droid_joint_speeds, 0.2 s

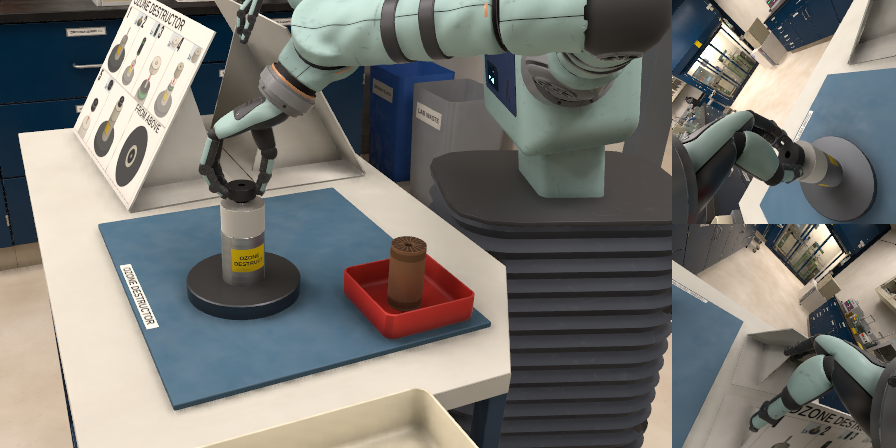R joints 132 41 -87 104 -122 96 -117, 469 31 1113, 0 0 -100, 100 0 0, 81, tips 13 -10 103, 18 89 104, 3 90 105. L joints 126 100 -118 117 -116 56 -148, 508 360 1009, 0 0 -100, -100 1 0, 27, tips 11 -19 104, 18 -58 105, 3 -57 105. Torso joints 206. Base. Camera 456 1151 1341, -7 -90 -43, -100 6 3

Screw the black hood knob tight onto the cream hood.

[0.00, 0.00, 0.00, 0.00, 0.00, 0.00, 0.00, 0.00, 0.000, 0.000, 0.000, 0.000, 0.000, 0.000, 0.000, 0.000, 0.000, 0.00, -0.02, 0.01, 0.04, -0.14, 0.11, 0.22, 0.65, -0.005, 0.059, 0.012, 0.001, -0.038, 0.010, -0.001, -0.026, 0.008, 0.000, 0.000, 0.000, 0.00]
